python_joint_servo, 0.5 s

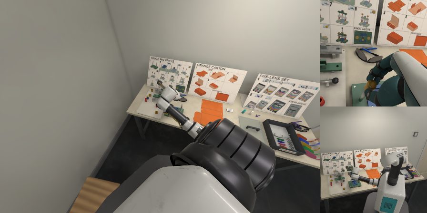R joints 0 30 103 -8 -87 100, 419 -484 159, 33 0 -94, 1 -100 0, 13, tips 15 32 124, 23 59 125, 6 60 125, -10 43 56, -22 42 51. Torso joints 454. Base. Head -41 51. Camera 47 -56 763, 47 -41 -78, -66 -75 0
arm.servo_j([-0.004, 0.524, 1.791, -0.145, -1.513, 1.742])
arm.gripper.move(0.013)
arm.move_thumb(0.015, 0.032, 0.124)
arm.move_index(0.023, 0.059, 0.125)
arm.move_middle(0.006, 0.060, 0.125)
arm.move_ring(-0.010, 0.043, 0.056)
arm.move_little(-0.022, 0.042, 0.051)
torso.move(0.454)
base.move(0.000, 0.000, 0.000)
head.move(-0.723, 0.888)

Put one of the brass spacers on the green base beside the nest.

arm.servo_j([0.017, 0.501, 1.748, -0.167, -1.505, 1.711])
arm.gripper.move(0.000)
arm.move_thumb(0.016, 0.044, 0.120)
arm.move_index(0.022, 0.053, 0.123)
arm.move_middle(0.006, 0.053, 0.122)
arm.move_ring(-0.010, 0.042, 0.056)
arm.move_little(-0.021, 0.042, 0.051)
